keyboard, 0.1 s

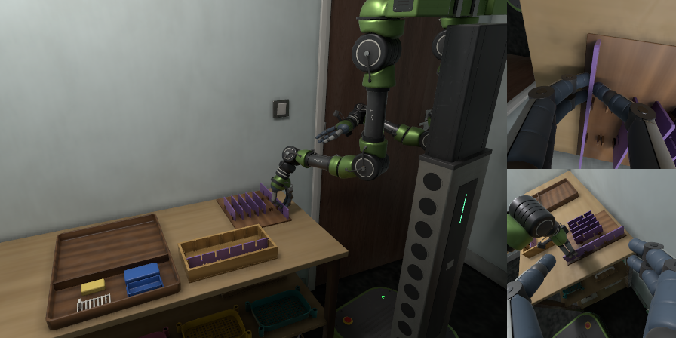R 304 511 1547, -87 48 -13, -4 19 98, 90, tips 0 -54 145, 12 53 147, -12 53 147. L 113 759 1389, 9 99 9, -91 12 -40, 0, tips 0 9 145, 12 -8 147, -12 -9 147. Base. Camera 1592, -1 39 92, 100 2 0

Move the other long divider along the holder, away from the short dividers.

L> a1 w1 z4 thumb 0 2 1 index 0 -1 0 middle 0 -2 0
